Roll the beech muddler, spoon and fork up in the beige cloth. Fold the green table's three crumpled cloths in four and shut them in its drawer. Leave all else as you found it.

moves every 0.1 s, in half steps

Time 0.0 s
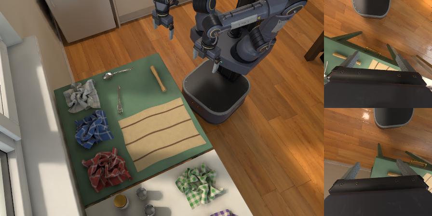C562 R498736498500600500569500428110e532652564 L547725432500600500569500428110e622653450

R502498501 L502498501
B502502499
B507508495
B514516490
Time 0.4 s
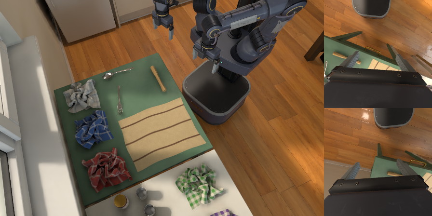C562 R498736496500600500569500427110e532652562 L546725430500600500568500427110e622653448

B521523485
B527530480
B532536476
B537541473
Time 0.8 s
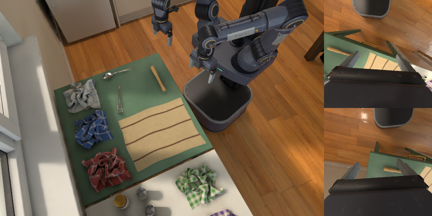C562 R497736484500600500564500423110e535652550 L541725415500600500564500423110e618653431

L502500499 B541544471
B545548468
B546550467
B547551466
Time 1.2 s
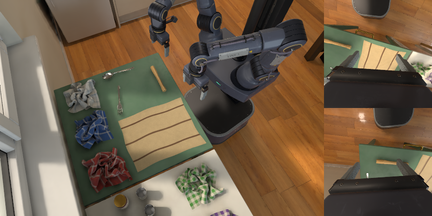C562 R493736467500600500556500417110e537652529 L530725394500600500556500417110e609653403

B546550467
B543547468
B541545470
B537541473
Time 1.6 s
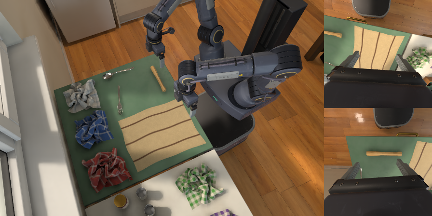C562 R489736452500600500549500413110e538652508 L520725376500600500549500413110e597653375

B532536477
B526529481
B521523485
B513514490
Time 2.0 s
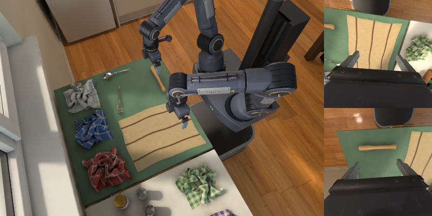C562 R485736441500600500544500410110e537652494 L511725363500600500544500410110e589653359

B506507495
hold
hold
hold
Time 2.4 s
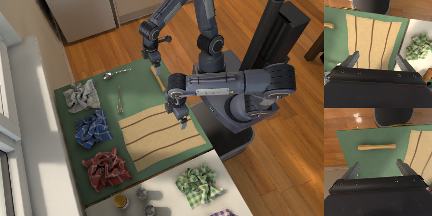C562 R484736441500600500543500410110e537652493 L511725363500600500543500410110e588653356

hold
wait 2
E501501
E514511
E539532
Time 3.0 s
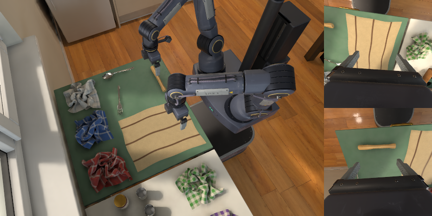C562 R484736440500600500543500410110e537652493 L510725363500600500543500410110e587653356

E564552
E575561
E563551
hold
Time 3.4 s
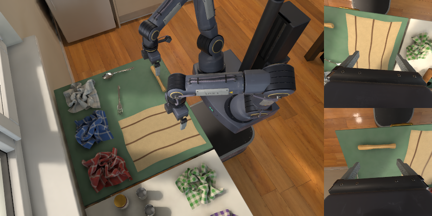C562 R484736440500600500543500410110e537652493 L510725363500600500543500410110e587653356

hold
hold
hold
hold
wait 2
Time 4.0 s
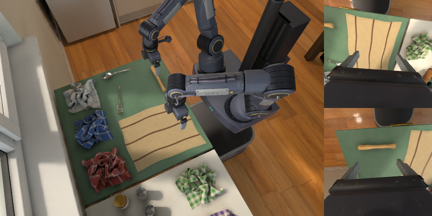C562 R484736440500600500543500410110e537652493 L510725363500600500543500410110e587653356

R497498503 L500498504500502500500
R493498506500500500497 L500500511500506500495
R485500511500500500507 L499500519500514500500
R476500516500502500490 L498500527500520500490
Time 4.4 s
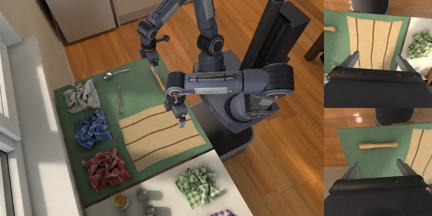C562 R482736441500600500543500410110e536652492 L510725365500600500538500408110e587653357

R467500523 L494500536500524500500
R459500526 L493502545500528500494
R457502526500500500492 L492506551500532500500
R457502526499502502491 L491508553500534500495
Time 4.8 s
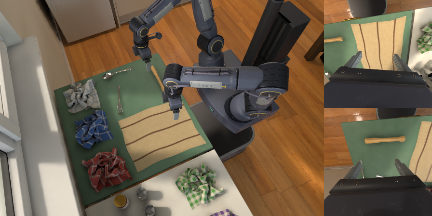C562 R472737447501600500542500409095e533653491 L508726375501600500516500401089e583653358

R458504524 L489508554500534500500
R459504522502502501495 L490508552502532501495
R459504520 L491512553502532501500
R458504519500500500495 L491514555500534500495
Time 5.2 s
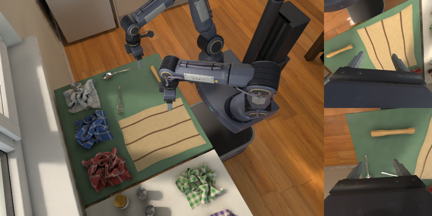C562 R464738451501600500541500409090e528655489 L505728385500600500494500400084e578654360

R461506516499500502500 L491514555499532502500
R463508517499502502495 L489516554499532502496
R464508513 L490518556500532500500
R462506513500502500495 L488518556500530500495
